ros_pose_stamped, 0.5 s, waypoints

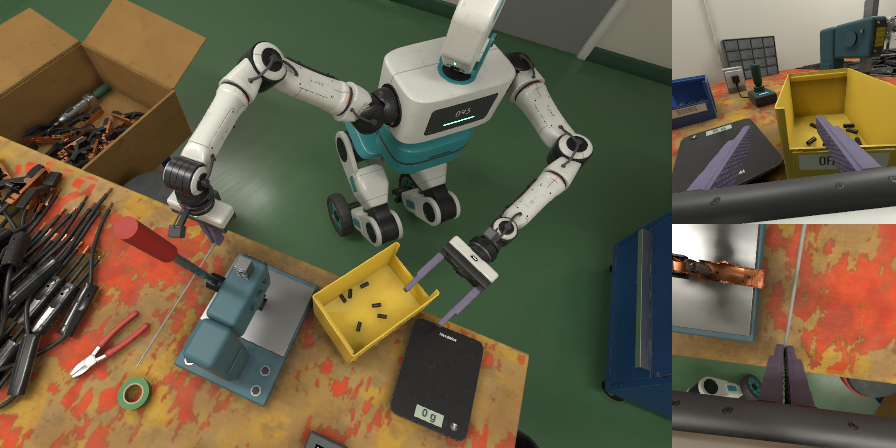R 222 -704 811, 0 0 -100, -71 -70 0, 4. L 556 -313 830, 31 -94 -14, -95 -32 3, 92. Camera 687 -640 1659, -41 23 -88, 38 92 6
right_pose: {position: {x: 0.2221, y: -0.7038, z: 0.8112}, orientation: {x: -0.923, y: 0.384, z: 0.001, w: 0.001}}
right_gripper: {position: 0.0036}
left_pose: {position: {x: 0.5565, y: -0.3127, z: 0.8302}, orientation: {x: 0.620, y: -0.432, z: 0.525, w: 0.391}}
left_gripper: {position: 0.0921}

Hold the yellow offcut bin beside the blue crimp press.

right_pose: {position: {x: 0.2220, y: -0.7039, z: 0.8114}, orientation: {x: -0.923, y: 0.384, z: 0.001, w: 0.000}}
right_gripper: {position: 0.0005}
left_pose: {position: {x: 0.5216, y: -0.2542, z: 0.8346}, orientation: {x: 0.596, y: -0.478, z: 0.561, w: 0.319}}
